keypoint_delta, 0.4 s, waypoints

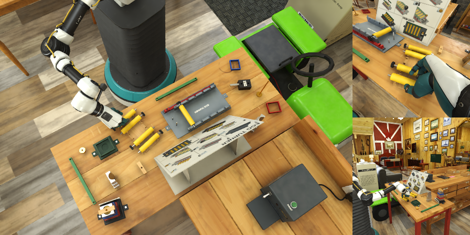R -207 1270 487, 33 88 33, 71 0 -70, 16, tips 15 25 124, 15 69 125, 7 43 74, -10 40 66, -22 40 59. Base. Camera 1315, 3 93 36, 100 -3 0

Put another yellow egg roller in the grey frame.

R499522499504501497498501503t500500500i500499500m500500500l500500500 B500500500
